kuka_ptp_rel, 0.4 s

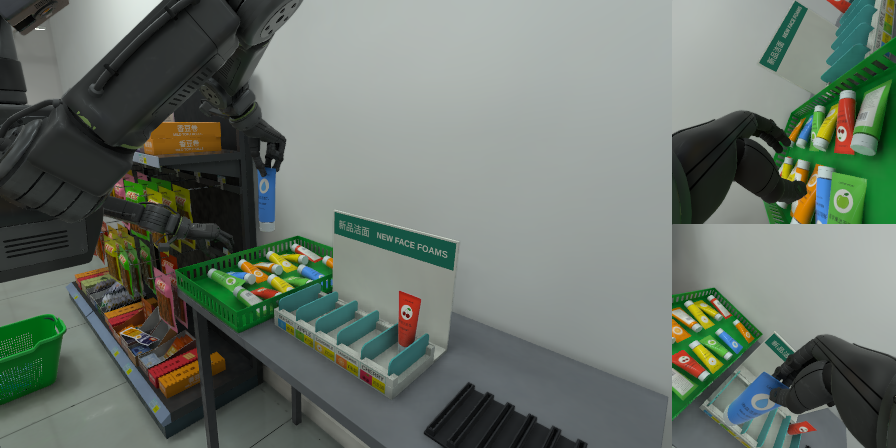R joints 142 33 -121 125 84 -61 87, 459 -72 417, 5 1 -100, 100 8 5, 2, tips 12 30 104, 21 44 106, 5 46 105, -9 35 47, -18 35 43. L joints 23 67 -56 120 -5 -28 48, 489 222 140, 52 3 -85, -68 61 -40, 44, tips 12 -11 105, 20 -67 105, 5 -67 105, -8 -34 55, -18 -32 50. Torso joints 828. Base. Camera -7 -740 535, 69 67 -28, 70 -71 1

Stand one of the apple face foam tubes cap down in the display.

R: PTP_REL {A1 -7.76, A2 -3.70, A3 -4.54, A4 -4.34, A5 -9.79, A6 3.29, A7 5.70}
R: GRIP(0.0)
R: SET_thumb({thumb_x 1.4, thumb_y 0.3, thumb_z 0.0})
L: PTP_REL {A1 2.79, A2 -2.42, A3 -0.15, A4 -2.61, A5 10.69, A6 -12.35, A7 1.80}
L: GRIP(43.6)
